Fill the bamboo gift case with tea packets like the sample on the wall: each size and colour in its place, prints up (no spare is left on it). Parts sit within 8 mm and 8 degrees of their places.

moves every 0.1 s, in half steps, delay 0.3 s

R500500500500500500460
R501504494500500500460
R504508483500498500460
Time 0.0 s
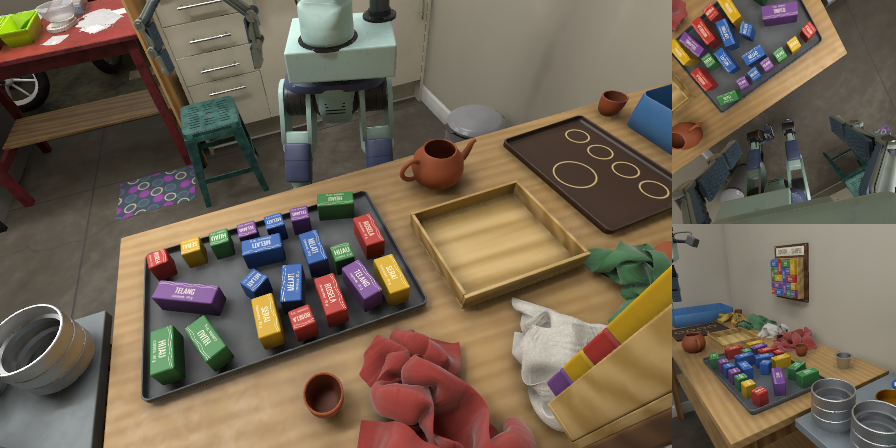C549 R444568396500600500400500501138e480471472

R510520463498496500460
R516532444496494500466
R518542430496492498500
R519550421496492498500
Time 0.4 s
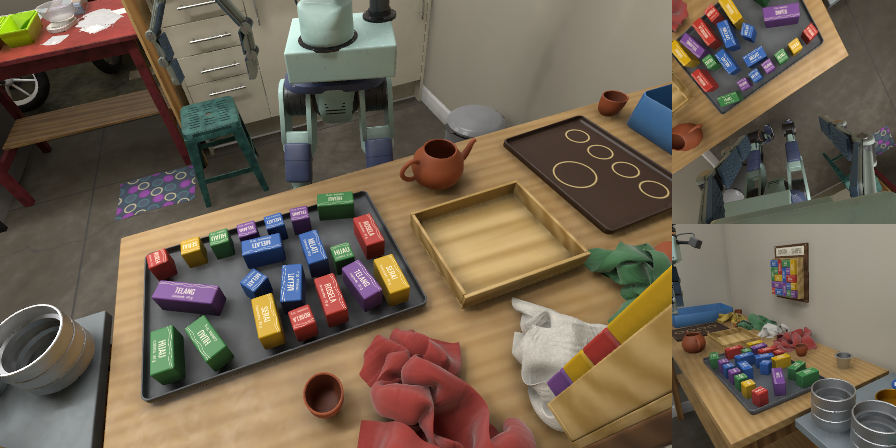C549 R445569394500600500400500500107e480471470

R519556421496490500500
R522560423494490501500
R520566425494490499500
R518568428494490499500
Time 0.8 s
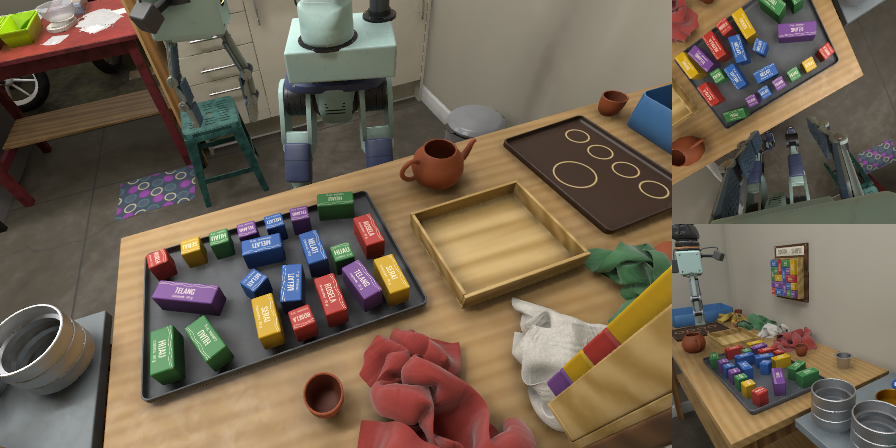C549 R449579378501600498400500494080e476475458

R516572432492488501500
R515576438492488501500
R512572448494490499500
R510566461494492499500
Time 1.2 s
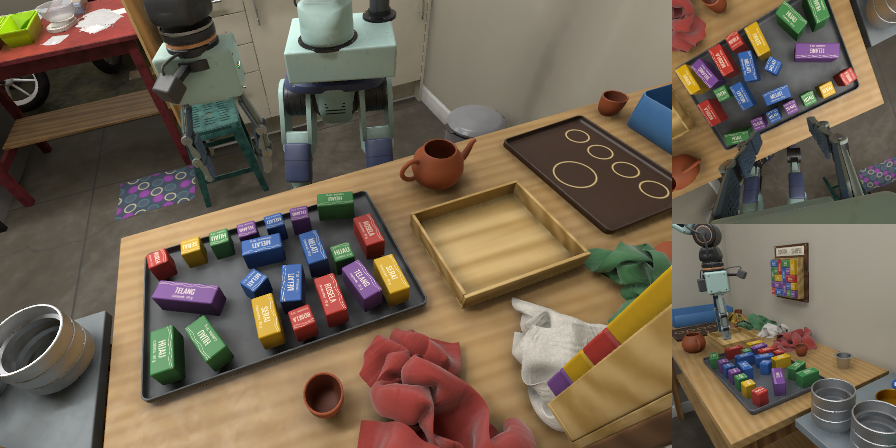C549 R453593362501600494401501487080e473482443

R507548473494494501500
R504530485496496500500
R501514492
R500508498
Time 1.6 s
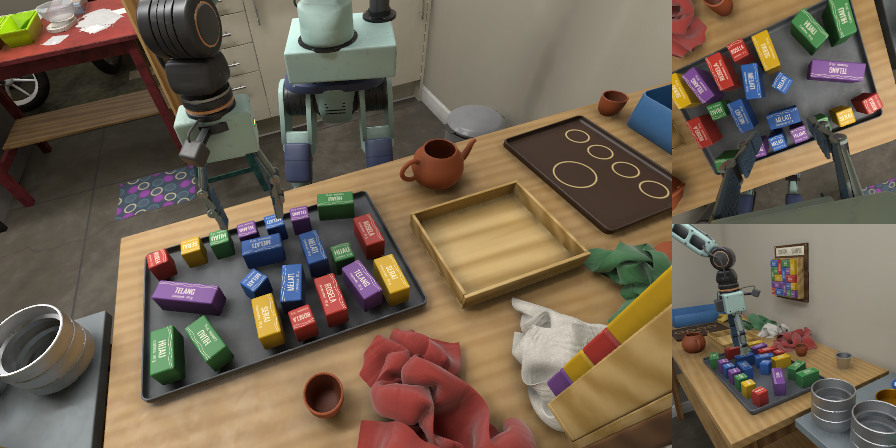C549 R456609352502600491402500479080e471491431

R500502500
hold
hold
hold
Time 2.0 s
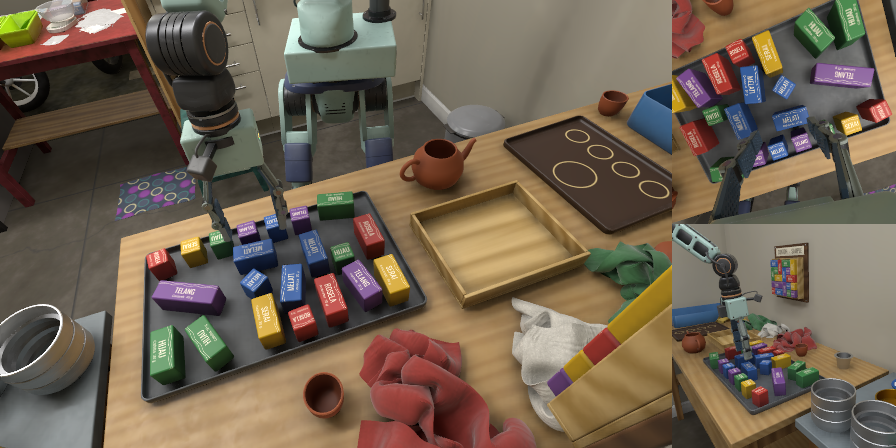C549 R456612350502599490402500478080e470493429

R493502495500498500500
R487506489
R480512482498500500500
R475514479498500500500
R480512482
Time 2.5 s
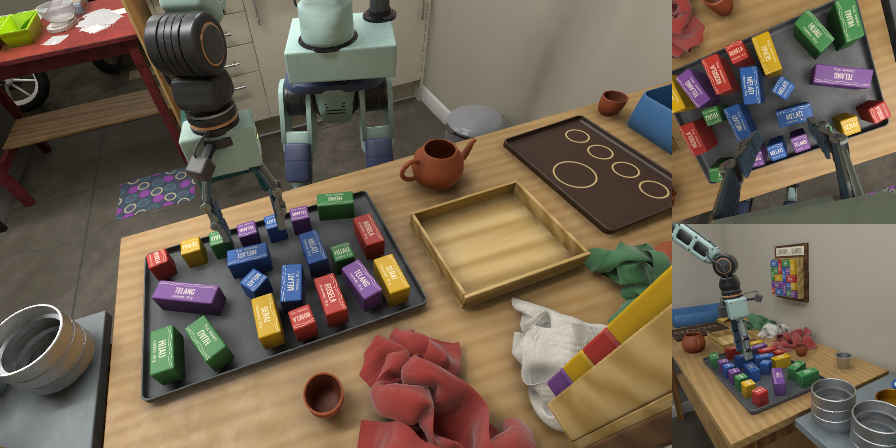C549 R455612350502599490403500477080e470494428

R487508489
hold
R498500498498500500500
hold
